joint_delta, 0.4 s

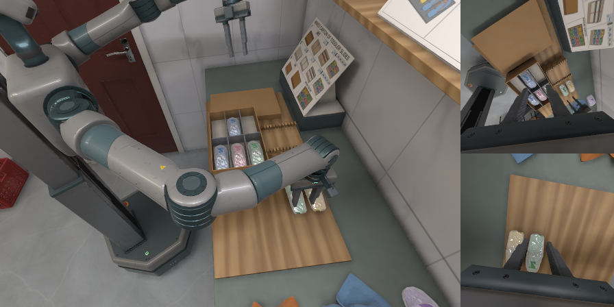R joints 87 75 -95 71 -88 82 -65, 543 -705 915, -1 0 -100, -87 49 1, 49. L joints 106 -8 -88 36 -59 92 -96, 695 -164 1189, -14 -37 -92, 61 -77 21, 48. Torso joints 722. Base. Camera 169 -900 1631, 33 56 -76, 81 -58 -8

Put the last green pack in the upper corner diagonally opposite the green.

R485499497501499479503500 L500500500499500501500500 B500500500
